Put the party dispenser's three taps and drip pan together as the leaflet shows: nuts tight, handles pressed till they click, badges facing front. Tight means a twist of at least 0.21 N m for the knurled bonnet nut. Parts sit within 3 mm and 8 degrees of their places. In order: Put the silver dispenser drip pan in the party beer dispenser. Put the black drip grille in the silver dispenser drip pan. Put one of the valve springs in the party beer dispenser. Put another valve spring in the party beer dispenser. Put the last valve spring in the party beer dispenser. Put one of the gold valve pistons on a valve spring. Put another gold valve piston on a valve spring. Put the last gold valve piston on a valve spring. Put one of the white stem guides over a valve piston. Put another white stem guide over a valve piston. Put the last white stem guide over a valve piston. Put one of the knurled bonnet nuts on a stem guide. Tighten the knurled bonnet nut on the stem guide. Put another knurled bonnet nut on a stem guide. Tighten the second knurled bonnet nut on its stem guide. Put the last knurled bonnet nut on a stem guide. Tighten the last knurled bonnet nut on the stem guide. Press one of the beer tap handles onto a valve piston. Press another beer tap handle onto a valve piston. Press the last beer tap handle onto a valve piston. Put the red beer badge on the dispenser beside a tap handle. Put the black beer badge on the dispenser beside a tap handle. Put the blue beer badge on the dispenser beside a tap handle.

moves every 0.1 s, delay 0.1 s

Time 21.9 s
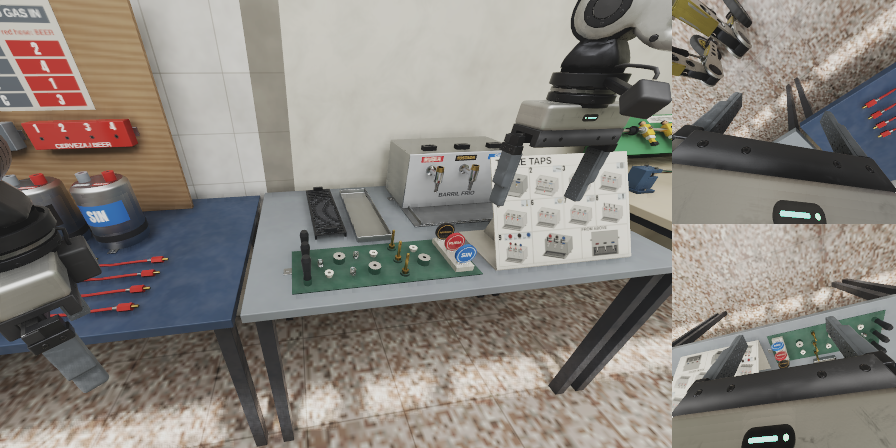C532 R573549336500600500401500486110e610510279 L430576293500600500427500569110e378524241 E493531

B494501445
B494501440
L500500501 B493500435
B492500430
R501500500 L501499500 B492500426
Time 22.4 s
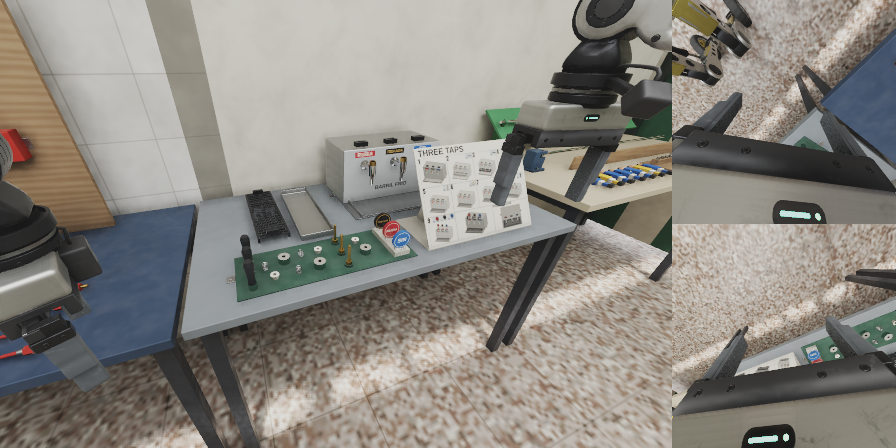C532 R573549336500600500401500486110e609510280 L430576293500600500427500569110e378524239 E493531

B492501423
L500500500 B491501421
B491501419
B491501417
B491501416
